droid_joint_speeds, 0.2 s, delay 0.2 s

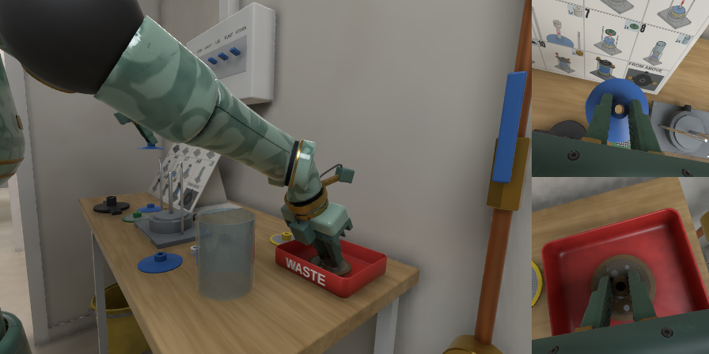R joints 37 35 -47 59 52 -46 -149, 578 -361 27, 53 1 -85, 1 -100 -1, 21. L joints 66 55 -87 129 62 -92 -73, 433 212 223, 52 -1 -85, 0 -100 1, 21. Torso joints 448. Base. Camera 177 -655 240, 63 77 -14, 78 -63 3

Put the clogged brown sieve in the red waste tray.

[0.01, -0.02, 0.00, -0.04, 0.01, 0.02, -0.02, 0.60, 0.00, 0.00, 0.00, 0.00, 0.00, 0.00, 0.00, 1.00, 0.000, 0.000, 0.000, 0.00]
